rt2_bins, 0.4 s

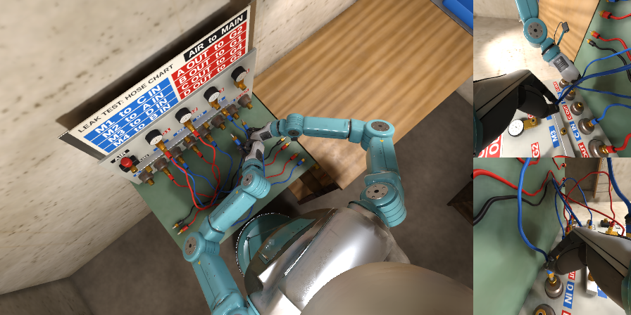R 517 -201 934, 69 -1 -72, 1 100 0, 0, tips 13 39 125, 16 56 127, 6 45 62. L 454 -103 1083, 69 15 -70, -22 98 0, 0, tips 11 -39 124, 16 -55 126, 7 -45 62. Base. Camera 236 106 2104, 19 -16 -97, -64 -77 0

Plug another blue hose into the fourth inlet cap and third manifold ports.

0 128 128 128 128 128 128 255 128 128 128 128 128 128 128 128 128 155 137 107 130 128 99 255 126 133 130 126 123 130 128 128 128 128 128 128
